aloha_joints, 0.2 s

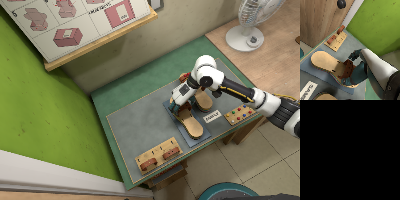R joints 20 42 96 70 -87 -41, 479 -371 130, 0 0 -100, 63 78 0, 73, tips 15 2 125, 24 90 126, 7 91 126, -10 40 65, -21 39 58. Torso joints 451. Base. Camera 348 -29 896, 33 -37 -87, -90 -40 -17
[0.357, 0.739, 1.675, 1.219, -1.527, -0.721, 0.76, 0.015, 0.002, 0.125, 0.024, 0.090, 0.126, 0.007, 0.091, 0.126, -0.010, 0.040, 0.065, -0.021, 0.039, 0.058, 0.451, 0.000, 0.000, 0.000]

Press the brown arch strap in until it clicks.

[0.368, 0.749, 1.685, 1.230, -1.541, -0.705, 0.60, 0.015, 0.012, 0.125, 0.024, 0.084, 0.126, 0.007, 0.083, 0.126, -0.010, 0.040, 0.066, -0.021, 0.039, 0.059, 0.451, 0.000, 0.000, 0.000]
